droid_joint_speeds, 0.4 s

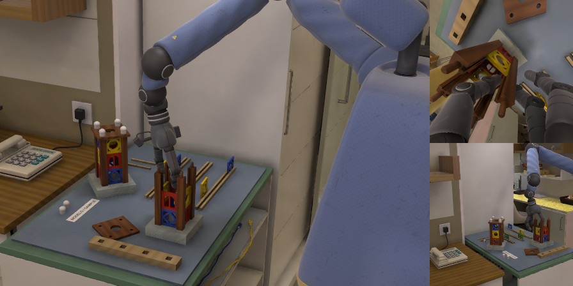R joints 117 18 -127 104 -61 34 -155, 677 -59 151, -28 -2 -96, 79 -57 -22, 21, tips 0 -11 176, 15 57 178, -15 9 176. Torso joints 650. Base. Camera -287 1128 930, 53 -75 -39, -81 -58 4

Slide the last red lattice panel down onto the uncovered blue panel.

[0.00, 0.00, 0.00, 0.00, 0.00, 0.00, 0.00, 0.80, 0.000, -0.019, 0.002, 0.000, 0.000, 0.000, 0.000, 0.033, 0.001, 0.000, 0.000, 0.000, 0.000]
